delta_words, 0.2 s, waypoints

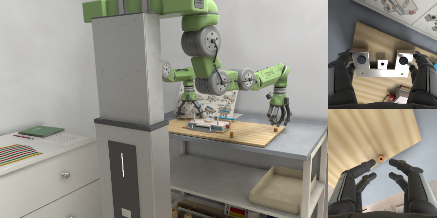R 558 422 1531, 0 100 0, 91 0 41, 29, tips 18 -22 146, 18 23 146, -18 23 146, -18 -23 147. L 140 450 1907, 0 100 0, 96 0 -26, 126, tips 18 76 145, 18 -75 145, -18 -75 146, -18 76 145. Base. Camera 485, -1 21 98, 100 5 0

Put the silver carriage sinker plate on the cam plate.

R near 1 tipaway 0 open 1t500500500i500500500m500501500r500500500 L up 16 near 10 cw 7 close 6t500484505i500527506m500528506r500472506 B500500500
